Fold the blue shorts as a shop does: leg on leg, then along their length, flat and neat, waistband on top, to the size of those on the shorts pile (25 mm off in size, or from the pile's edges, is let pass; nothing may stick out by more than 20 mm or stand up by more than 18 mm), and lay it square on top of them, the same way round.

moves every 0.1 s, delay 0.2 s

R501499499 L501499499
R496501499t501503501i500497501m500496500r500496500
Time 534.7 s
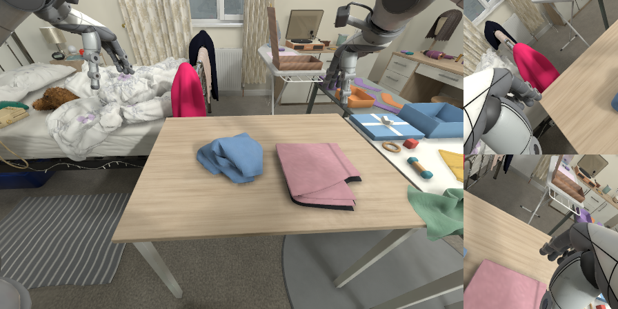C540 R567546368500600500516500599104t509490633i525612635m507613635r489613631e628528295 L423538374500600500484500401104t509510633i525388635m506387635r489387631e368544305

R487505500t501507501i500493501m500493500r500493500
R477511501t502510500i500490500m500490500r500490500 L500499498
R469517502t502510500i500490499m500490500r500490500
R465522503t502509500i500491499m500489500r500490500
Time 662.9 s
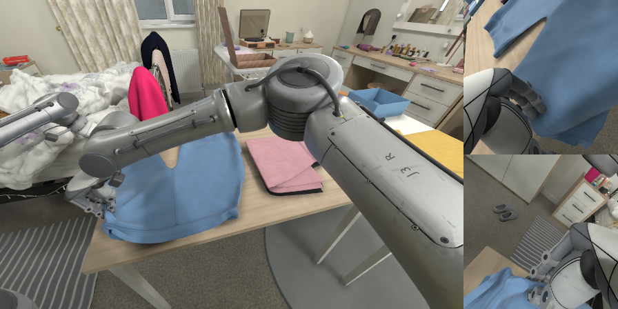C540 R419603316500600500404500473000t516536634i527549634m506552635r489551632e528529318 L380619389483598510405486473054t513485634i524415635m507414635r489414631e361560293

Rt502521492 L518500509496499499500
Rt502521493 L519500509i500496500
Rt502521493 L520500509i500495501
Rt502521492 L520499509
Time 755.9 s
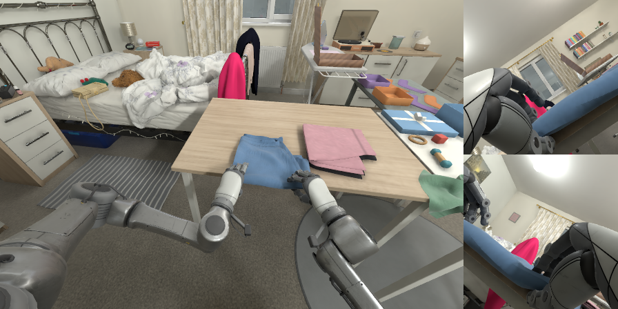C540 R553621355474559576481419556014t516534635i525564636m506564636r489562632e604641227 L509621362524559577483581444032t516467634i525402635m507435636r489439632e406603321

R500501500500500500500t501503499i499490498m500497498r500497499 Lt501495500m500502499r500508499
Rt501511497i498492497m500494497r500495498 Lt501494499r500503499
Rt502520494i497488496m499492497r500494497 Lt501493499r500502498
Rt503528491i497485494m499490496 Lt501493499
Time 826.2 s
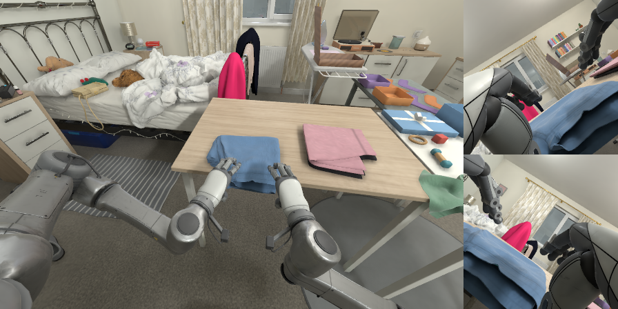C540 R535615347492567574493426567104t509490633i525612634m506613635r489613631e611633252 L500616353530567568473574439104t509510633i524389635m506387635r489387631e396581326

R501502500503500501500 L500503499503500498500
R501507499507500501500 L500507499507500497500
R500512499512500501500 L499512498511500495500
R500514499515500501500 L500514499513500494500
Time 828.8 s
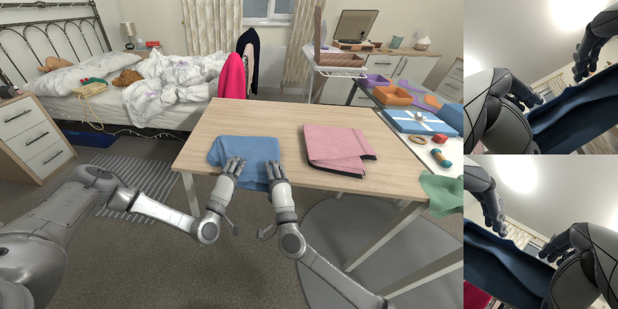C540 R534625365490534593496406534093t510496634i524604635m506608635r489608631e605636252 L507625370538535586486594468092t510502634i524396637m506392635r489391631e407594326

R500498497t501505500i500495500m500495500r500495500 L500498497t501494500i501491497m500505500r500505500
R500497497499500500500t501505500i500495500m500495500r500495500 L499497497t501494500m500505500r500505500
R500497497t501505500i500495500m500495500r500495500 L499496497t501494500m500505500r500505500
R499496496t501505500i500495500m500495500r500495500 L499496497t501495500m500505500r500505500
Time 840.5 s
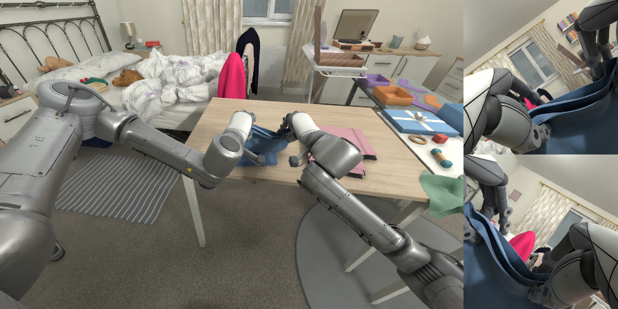C540 R544587381483572568483430570001t516537635i526553635m508556636r489552632e611615281 L515586382520572567481570431013t519451631i524402638m506441638r489424632e415545339

Rt503527490 Lt500489495
Rt503527490 Lt500489495
Rt503527490 Lt500489495
Rt503527490 Lt500489495
Rt503527490 L499498499t500489495
Rt503527490 Lt500489495
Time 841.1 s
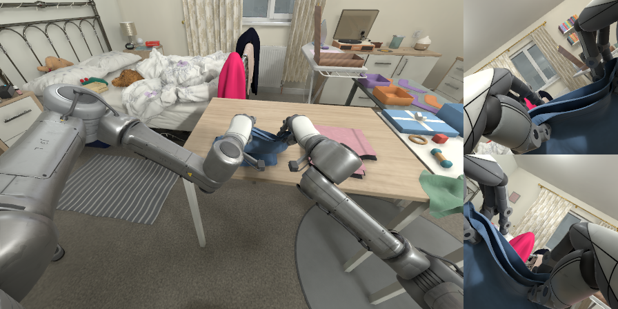C540 R544588381483571569483429569001t516537635i526552635m508556636r489552632e611618279 L515588381520571568481571432013t519451631i524402638m506441638r489424632e415547339

Rt503527490 Lt500489495
Rt503527490 Lt500489495
Rt503527490 Lt500489495
Rt503527490 Lt500489495
R499495502499500500500t503527490 L499495502499500500500t500489495
R499489507497500499500t503527490 L499489507497501501500t500489495
R500482514494501499500t503527490 L500482514494501502500t500489495
R501477520492501498500t503527490 L500477519491501502500t500489495
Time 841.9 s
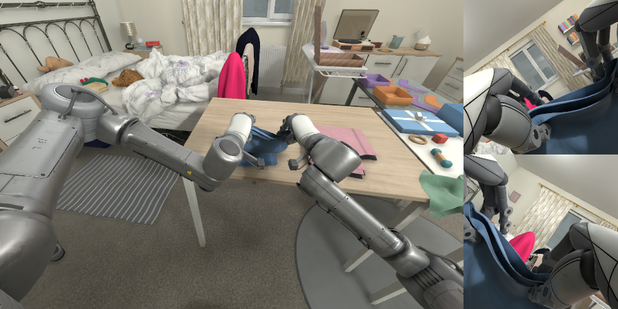C540 R543587382483572568483430570001t516537635i526552635m508556636r489552632e611617280 L514587382519571567480570431013t519451631i524402638m506441638r489424632e415547339

R501474523490501498500t503527490 L500474524490501503500t500489495e497470495
R500473525490501497500t503527490 L500474526491501503500t500489495e499469495
R500474526490501497500t503527490 L500475527491501503500t500489495
R500477527490502498500t503527490 L501476527490502503500t500489495
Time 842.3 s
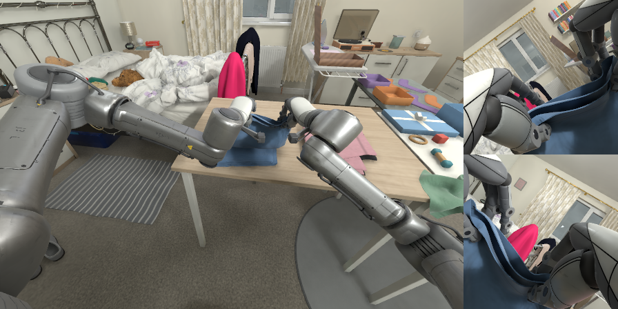C540 R544578390486580558482440578001t516537636i526552635m508556636r489552632e611605292 L515578391517580557476560423013t519451631i524402638m506441638r489424632e413537338

R500479529490501498500t503527490 L501477529490501503500t500489495
R500480529490500498500t503527490 L500479530490500503500t500489495e511478498
R501480530491500498500t503527490 L500481530491500503500t500489495e515479499
R501481530491501498500t503527490 L501481530491500503500t500489495e518482500
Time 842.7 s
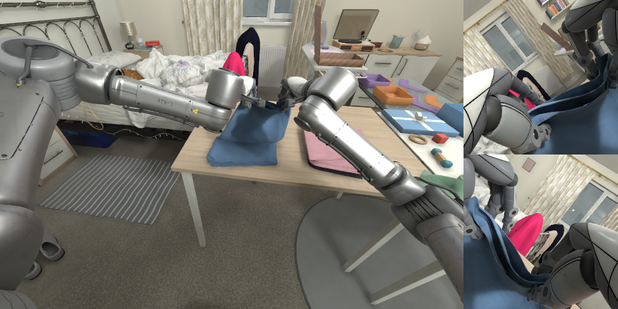C540 R544570402490588546482453586001t516537636i526552635m508556636r489552632e608588305 L515570403514588544473547416013t519451631i524402638m506441638r489424632e414526336

R501484531491500497500t503527490m498492496 L501484531491500503500t500489495e524485502
R501488533491500497500t503527490 L501487533491500503500t500489495e527488503
R501493534491500498500t503527490 L501492533492500503500t500489495e530494505
R500500533492500498500t503527490 L501498533493500503500t500489495e531501506
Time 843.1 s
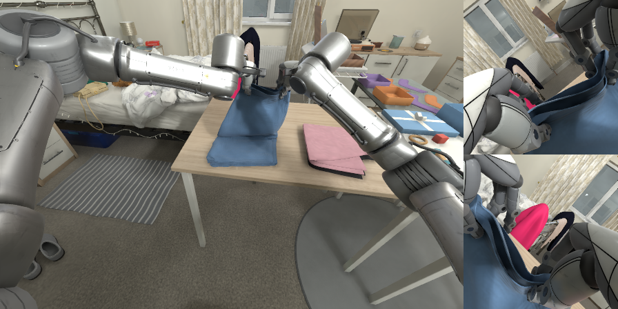C540 R544563415493594532480467592001t516537636i526552635m507555636r489552632e600572314 L515564415510594531471533410013t519451631i524402638m506441638r489424632e421517335

R501507532494500498500t503527490 L500507532494499502500t500489495e531509508
R501514530495501498500t503527490 L500514530494499502500t500489495
R501519527496501499500t503527490 L500520527495500502500t500489495
R501523524496500499500t503527490 L500523525496500502500t500489495
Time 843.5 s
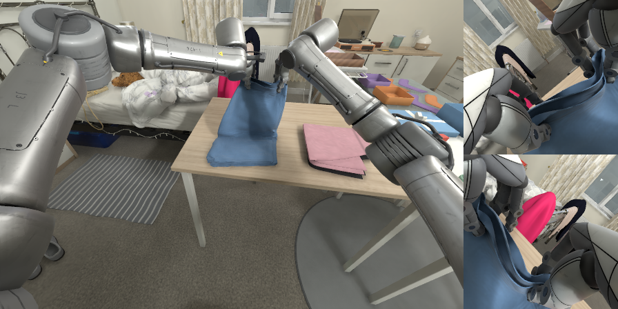C540 R544565428495598521479479596000t516537636i526552635m507555636r489552632e588559321 L515564429507598520470522407013t519451631i524402638m506441638r489424632e432516337

R501521519497500498500t503527490 L500521519497499502500t500489495
R501517513498500498500t503527490 L500516513498499502500t500489495
R501510505t503527490 L500509506t500489495
R501504500t503527490 L500503502t500489495
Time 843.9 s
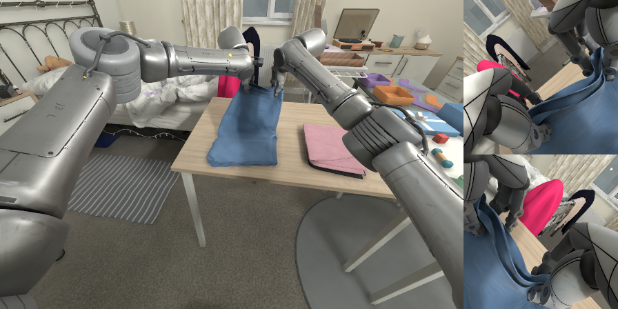C540 R544573438496599514479486597000t516537636i526552635m507555636r489552632e575553324 L516574438505599513469514406013t519451631i524402638m506441638r489424632e443524340

Rt503527490 L500500499t500489495
R501500498500501500500t503527490 L500499498500500500500t500489495
Rt503527490 L499499498t500489495
R500499497t503527490 Lt500489495
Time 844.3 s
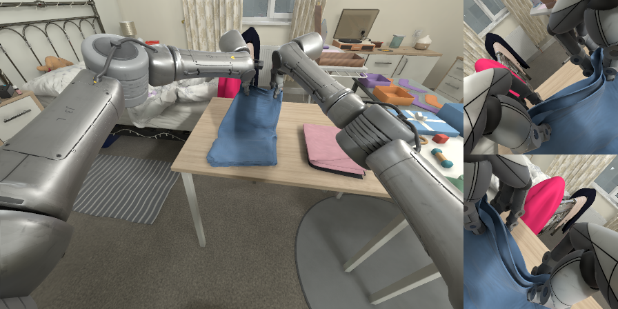C540 R544575439497599514479486597000t516537636i526552635m507555636r489552632e571552325 L516575440504599513469514406013t519451631i524402638m506441638r489424632e446526341

Rt503527490 Lt500489495
Rt503527490 Lt500489495
Rt503527490 Lt500489495
Rt503527490 Lt500489495
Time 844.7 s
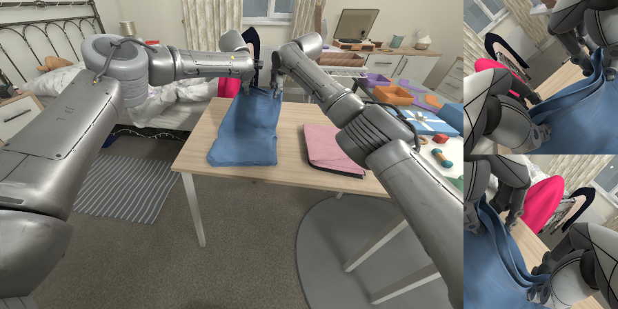C540 R544576439497599514480486597000t516537636i526552635m507555636r489552632e571552325 L516575440504599513469514406013t519451631i524402638m506441638r489424632e446526341

Rt503527490 Lt500489495
R500499496t503527490 L499500497501500500500t500489495
R500501492502499500500t503527490 L499501493503500499500t500489495
R500503486504499501500t503527490 L499503487504499499500t500489495e487497499
R501507479507499502500t503527490 L499506480506499498500t500489495
R501509475508499502500t503527490 L499508476508499498500t500489495
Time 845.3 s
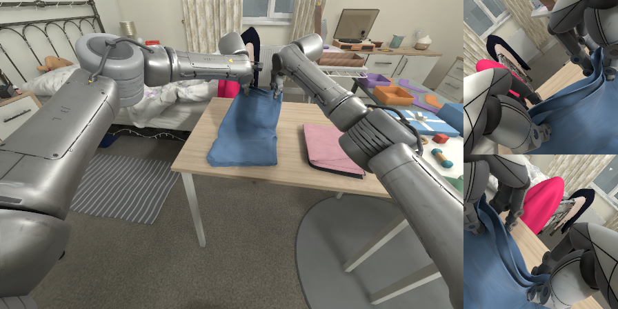C540 R544576438497599515479484597000t516537636i526552635m507555636r489552632e573554324 L516576438505599516470516406013t519451631i524402638m506441638r489424632e444526341

R500510474509498502500t503527490 L498510474508499497500t500489495
R500510475509498502500t503527490 L498511474508498497500t500489495
R500511475508498502500t503527490e526532482 L499511475508498497500t500489495
R500512474508499502500t503527490e523530482 L499512475508499497500t500489495e483515500
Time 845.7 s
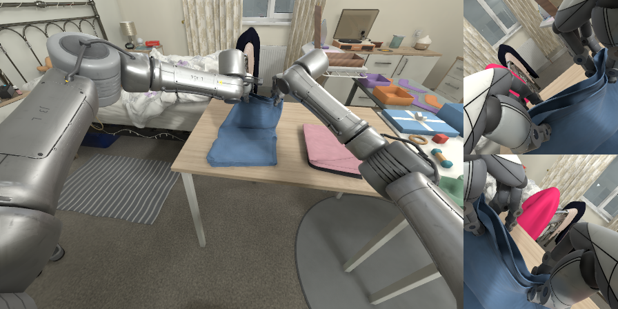C540 R544580429494596528478472593000t516537636i526552635m507555636r489552632e588570319 L515580429508596527472528408013t519451631i524402638m506441638r489424632e433525340

R500512475508499502500t503527490 L499512476508500497500t500489495e485514500
R500512476508499502500t503527490 L499512476507500497500t500489495e488517501
R500513476507499502500t503527490 L498513477507500498500t500489495
R500514477507500502500t503527490 L498514478507500498500t500489495
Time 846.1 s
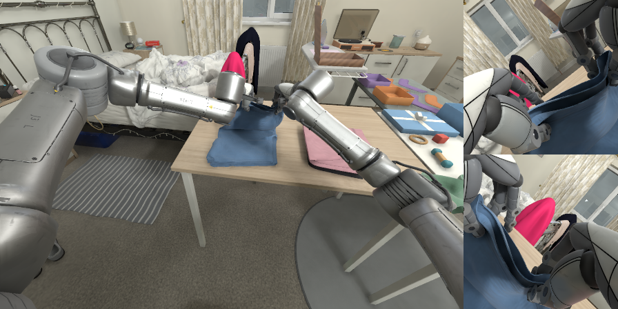C540 R544585420491592539478460589000t516537636i526552635m507555636r489552632e599583311 L515585420511592539474540412013t519451631i524402638m506441638r489424632e424530340

R500515477507500502500t503527490 L499514478507500498500t500489495
R499515478507500502500t503527490 L499514478507500498500t500489495
R500514478507500502500t503527490 L499514478507500498500t500489495e494519500
R500514478507499502500t503527490 L499515478507500497500t500489495e495519500
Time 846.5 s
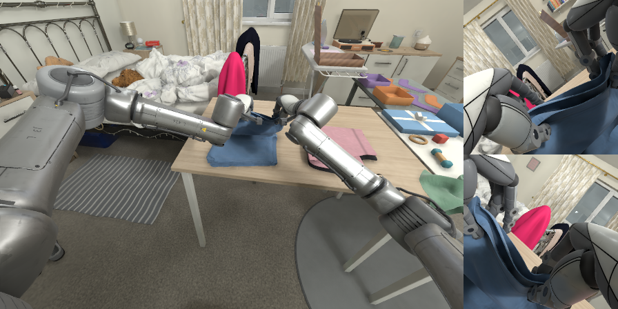C540 R544591411488587549479450584000t516537635i526552635m507555636r489552632e604596303 L515590411514587548476550417013t519450631i524402638m506441638r489424632e419538340

R500515478507499502500t503527490 L499515478507500497500t500489495
R500514478508500502500t503527490 L499514478507500498500t500489495
R499515478507500501500t503527490 L499514478507500498500t500489495
R499515478507500501500t503527490 L499514479507500498500t500489495
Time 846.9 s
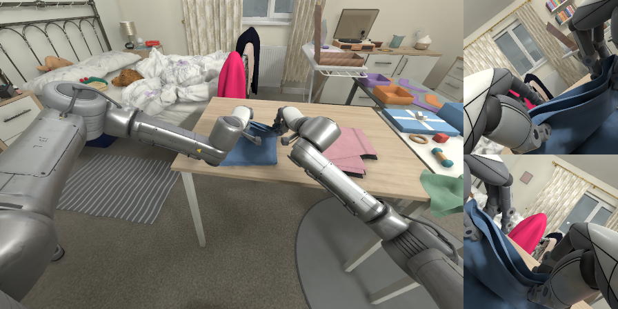C540 R544596402485581557481441578000t516537635i526552635m507555636r489552632e606608293 L515596403517580557478559423013t519450631i524402638m506441638r489424632e416546340

R499515478507500502500t503527490 L499515478507500498500t500489495e502520500
R500515479507500502500t503527490 L499515478507500498500t500489495e504519500
R500515479507500502500t503527490 L500514478507500498500t500489495e502521499
R500516478507500502500t503527490 L499516479506500498500t500489495e504522499
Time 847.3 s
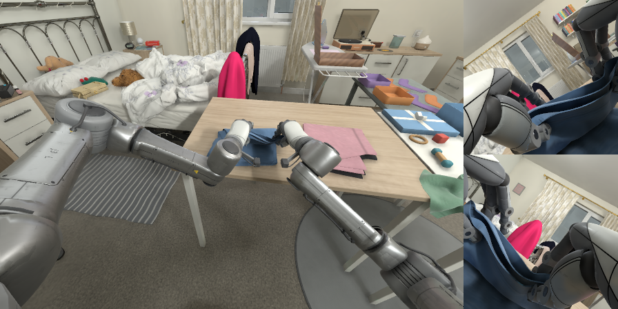C540 R544603394484574566482432572000t516537635i526553635m507555636r489552632e604621281 L515602394519573565480568429012t519450631i524402638m506441638r489424632e415555339

R499514478507500501500t503527490 L499515479506500498500t500489495
R500514478507500501500t503527490 L499514478507500498500t500489495
R499513478506499501500t503527490 L499513478506500498500t500489495
R500513478505499501500t503527490 L499512478504500499500t500489495e505517498
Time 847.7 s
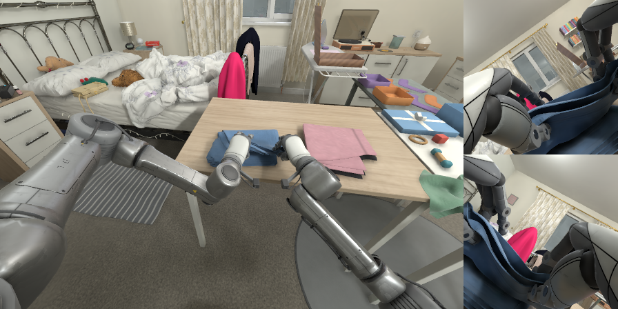C540 R544609385483566573484425564000t516537635i527553635m507555636r489552632e601631268 L515609386521566572482575436012t519450631i524402638m506441638r489424632e416564339

R500512478504500501500t503527490 L499512477504499499500t500489495e506515499
R499511479503500501500t503527490 L499511479504499499500t500489495
R499509483503500501500t503527490 L500508483503500499500t500489495
R500505488t503527490 L500505488t500489495
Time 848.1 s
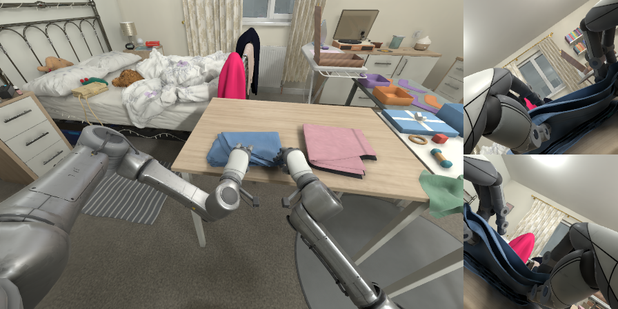C540 R543614376481561577485421559000t516537635i527553635m507555636r489552632e596639255 L514614377522561576484580442012t519450631i524402638m506441639r489424632e418572338

R500502493t503527490 Lt500489495
Rt503527490 L500500497t500489495
Rt503527490 Lt500489495
Rt503527490 Lt500489495
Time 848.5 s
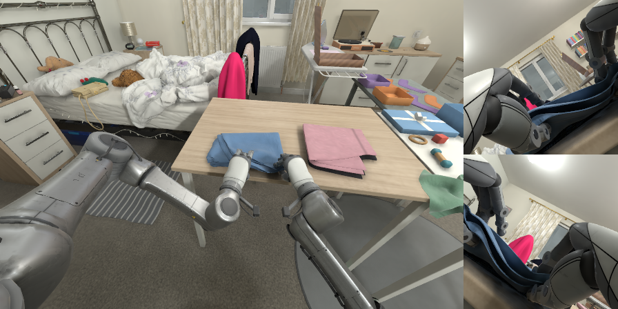C540 R543616372481559578486419557000t516537635i527553635m507556636r489552632e594642248 L514616373523559578484581443012t519450631i524402638m506441639r489424632e419576338

Rt503527490 Lt500489495
Rt503526490i495488495 Lt500490496i500501501
Rt502516494i498499499m500500498r500507500 Lt499499499i501509501m501506495r500501500
Rt500501498i500511501m500510499r500514500 L499498500t497512502i501519499m501493497r500503500
R500498499t499492499i500516500m500516500r500517501 Lt496520503i501521498m500488497
Rt498489500i500517500m499514500r500510499 L500498499t498509503i500479497m500507498r500497500
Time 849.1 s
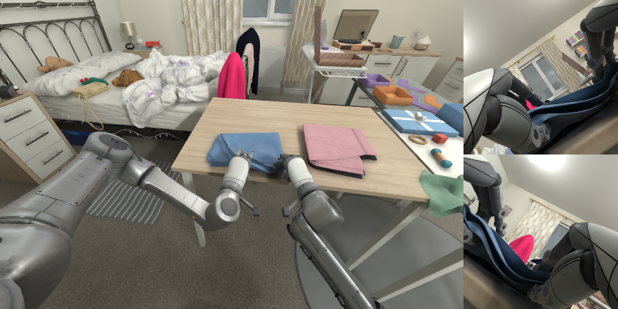C540 R543616372481559578486419557002t517539635i526556636m507558636r488555631e594642248 L514616373523559577484581443010t519450631i524408639m506440638r489425632e419576337

R500498499t498490500i499510499r500508499 L500498498t501487499i500483498m500516498r500499500
R500498498t499497500i499503499m500502499 L500498498t500502501i500510498m500499500r500503500
Rm500499500 L500498497t498511500m500484500r500503500
R499499496i500499500 L500499496t498514500i500520499m499483500
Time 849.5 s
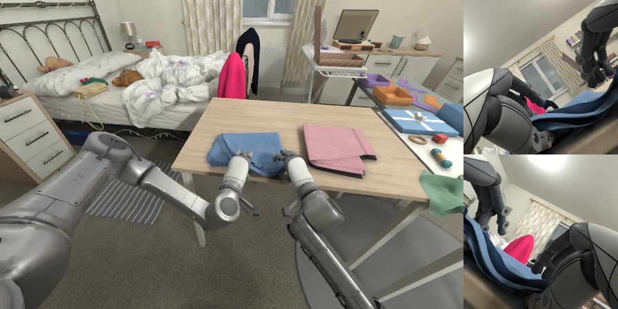C540 R543616372481559578486419557028t515528634i525573635m506573635r488570631e594642248 L514616373523559577484581443021t517459634i525403637m507442637r489425632e419576338

R499499494t500501500 L500499494t499508500m499492499
R500499491 L500499491t500501500m500500499
R500499488 L499499488e503502500
R499499485 L499500486e504502500
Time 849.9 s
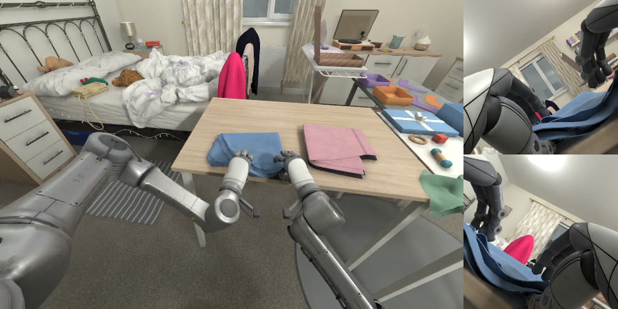C540 R543616371481559578486419557026t515529634i525572635m506572635r488572631e594642247 L514615371523559577484581443029t515472634i525428636m506426635r489428632e419576337

R499499484 L500499484
R499499483 L500500483
R499499483e503501487 L499500483
R500500483e504501487 L499499483
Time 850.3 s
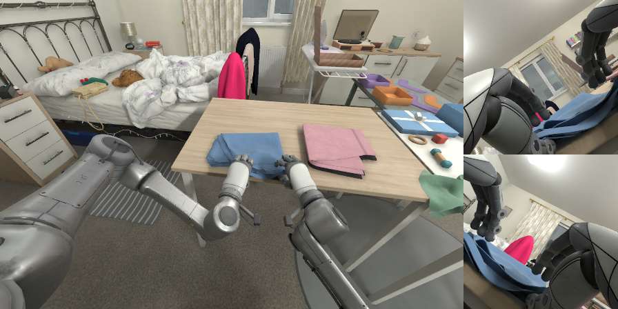C540 R543616365481559578486419557026t515529634i525572635m506572635r488572631e594643243 L514616365523559577484581443027t515471634i525428636m507428635r489428632e420578337

R500500484e502501488 L500499484
R500500487e501501490 L500500487
R499498493e501500495 L499500493
Re501500499 L500499497
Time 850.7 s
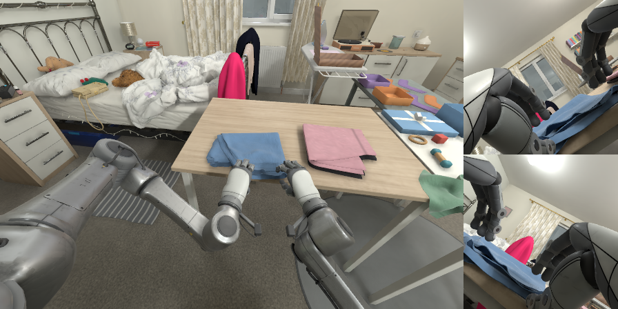C540 R543616358481559578486419557026t515529634i525572635m506572635r488572631e595644237 L514616359523559577484581443027t515471634i525428636m507428635r489428632e421581337

R500500499 L500499499
R500500499
hold
hold
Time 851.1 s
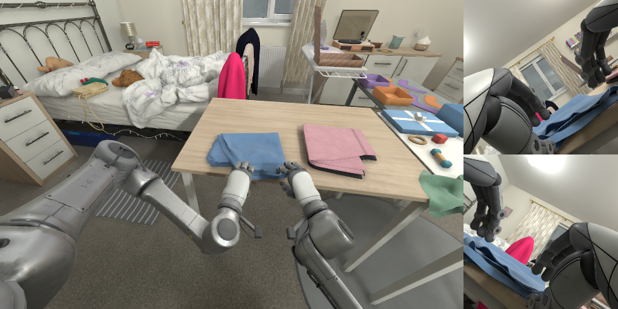C540 R543616357481559578486419557026t515529634i525572635m506572635r488572631e596644235 L514616358523559577484581443027t515471634i525428636m507428635r489428632e422582337

hold
R499499499
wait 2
R500497495499500500500 L500497493499500501500e498507497
R499493491497500499500 L500494488497500501500e495512495
R499487492493500498500 L500488491493500502500e494503498
R499484498488500497500 L500484498489500503500e494489502
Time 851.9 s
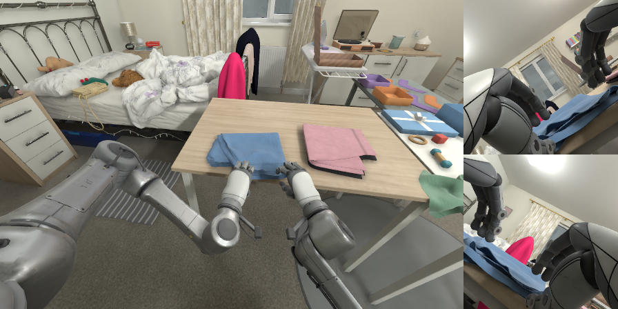C540 R543616356481560578486420558026t515529634i525572635m506572635r488572631e596644235 L514616357522560577483580443027t515471634i525428636m507428635r489428632e421583336

R499482503486500497500 L501481503487500504500e494480505
R499481505485500497500 L500482504486500504500e494478505
R500481505485500497500 L499482505486500504500
R500482506486501497500 L500482506486500503500
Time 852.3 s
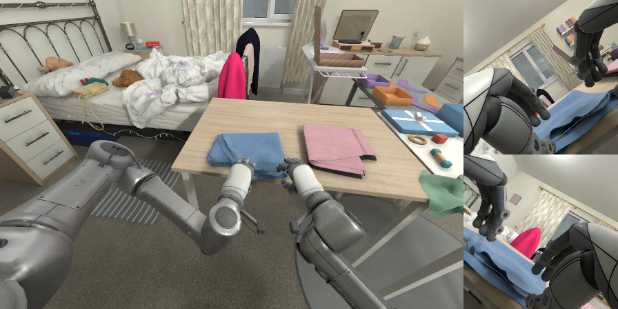C540 R543611355483571568483429569026t515529634i525572635m506572635r488572631e605637247 L514610355519571568480570432027t515471634i525428636m507428635r489427632e419580336

R502484508486502498500 L498483509486500503500
R504484511485502498500 L497484513486499502500
R506484515485502499500 L494485517486499502500e487472501
R507485518486503499500 L493486519486499502500
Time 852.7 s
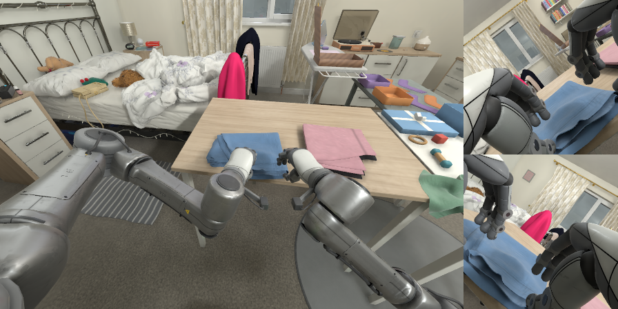C540 R543604357486584552482446582026t515529634i525572635m506572635r488572631e610627266 L514604358515585551477553418027t515471634i525428636m507428635r489427632e416571338

R509486520486503499500e502469536 L491485522486499501500
R510486522486503499500 L489486525486499501500
R511487524486503499500 L488488528487499501500
R511489524487503500500 L488489527488500501500
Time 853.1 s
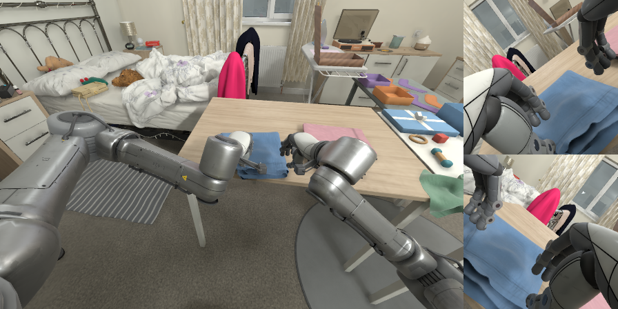C540 R546599364489594533484465592026t515529634i525572635m506572635r488572631e612615282 L511598365512594532477534409027t515471634i525428636m507428635r489427632e411559338

R509491520490502500500 L490491522490500501500
R507493514494501500500 L493493516493500501500
R504495507 L496495508
hold
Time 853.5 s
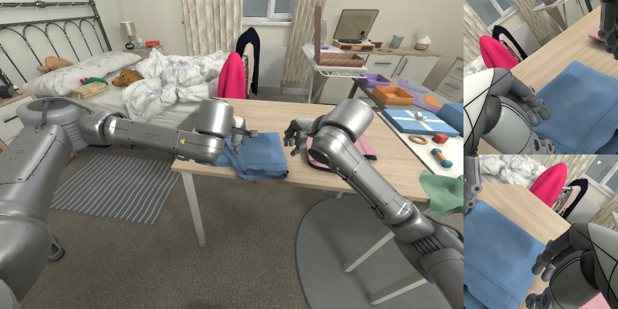C540 R551595373491598515488484598026t515529634i525572635m506572635r488572631e611603293 L506595375511598515477517404027t515471634i525428636m507428635r489427632e405551336

R500499499500500499500
hold
hold
hold
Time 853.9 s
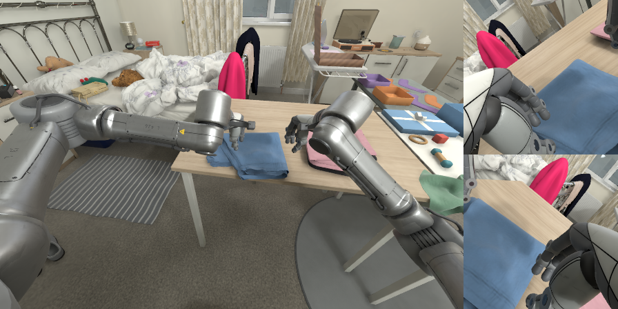C540 R552594375491599513488486598026t515529634i525572635m506572635r488572631e610601295 L505594378510599512477514404027t515471634i525428636m507428635r489427632e405550335

hold
L500500499
hold
L501500499
hold
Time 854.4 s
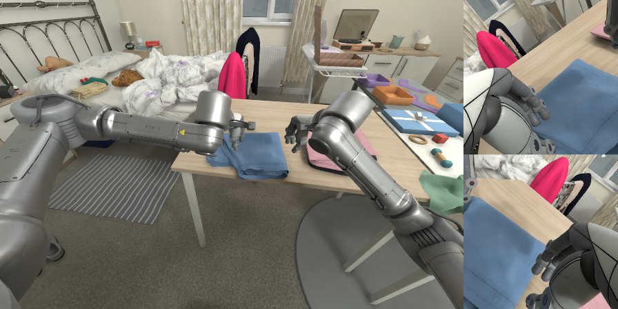C540 R552594375492599513488486598026t515529634i525572635m506572635r488572631e610601295 L505594378510599512477514404027t515471634i525428636m507428635r489427632e405550335

hold
L499499499
R499499502 L499499502499499500500e501498501
R498499508499500500500 L498499508e500497501
R496499517498499500500 L497500517498499500500e501498501
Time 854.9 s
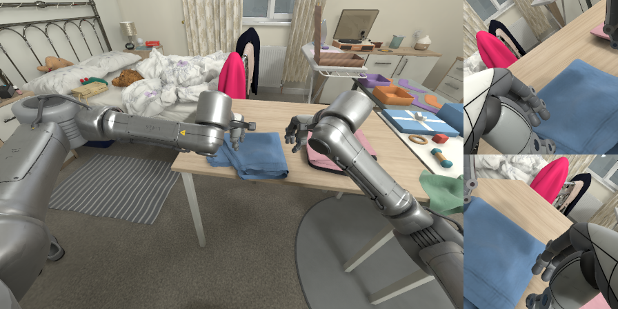C540 R552594375492599513488486598026t515529634i525572635m506572635r488572631e610601295 L505594377510599512477514404027t515471634i525428636m507428635r489427632e405550336

R493500524497499500500 L495501524497498500500e503497501
R491500528497499500500 L494500528497497500500e505498502
R491501529497498500500 L493500529497497500500
R490501529497498500500 L494501528497498500500
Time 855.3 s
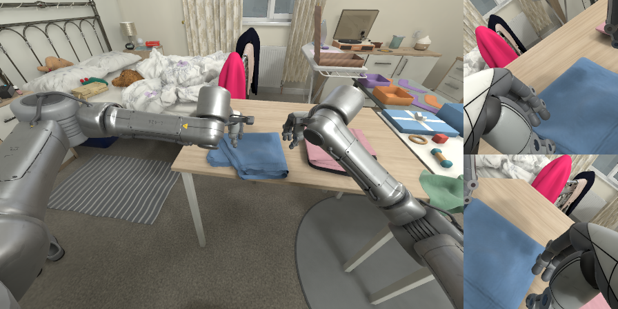C540 R550594382492599510487489599026t515529634i525572635m506572635r488572631e607598300 L504594384510599509479511403027t515471634i525428636m507428635r489427632e406548336

R489503528497499500500 L494504527496498500500
R487503528497499500500 L494504526496497500500
R487503528497498500500 L494504525497497500500
R486503527497498500500 L494504525497497500500
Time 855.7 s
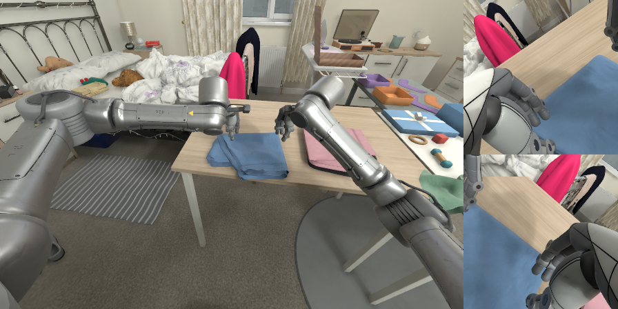C540 R546596394492600503484495599026t515529634i525572635m506572635r488572631e600592307 L501596396509600503483505402027t515471634i525428636m507428635r489427632e408549337

R485504526497499500500 L494504524498498501500
R484506525498500500500 L494506522498499501500
R484508524499500500500 L494507521498499500500e510502504
R483510522499500500500 L495509519498500500500
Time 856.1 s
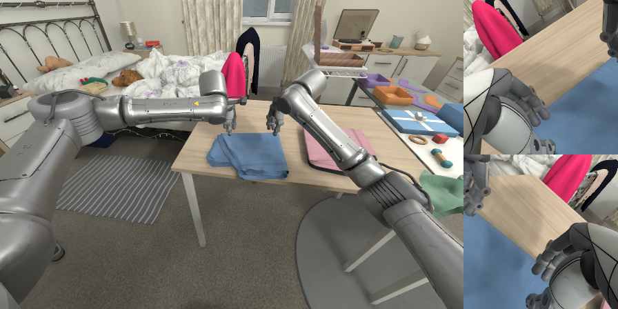C540 R540598405492600497482501598026t515529634i525572635m506572635r488572631e590586314 L499599407509600498486499401027t515471634i525428636m507428635r489427632e412549338

R482511521499500499500 L496510517
R484511518 L496510514499500501500
R487509514500500500500 L496507511
R492505508500500500500 L498504506
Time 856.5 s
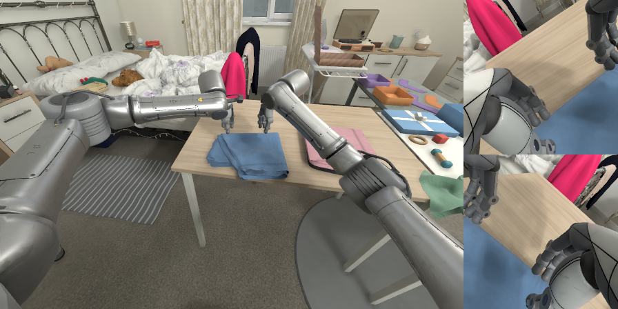C540 R533602415492599494482505598026t515529634i525572635m506572635r488572631e579580319 L497603415508600495486496401027t515471634i525428636m507428635r489427632e416551339

L499501502500500500500
R500499499
hold
hold
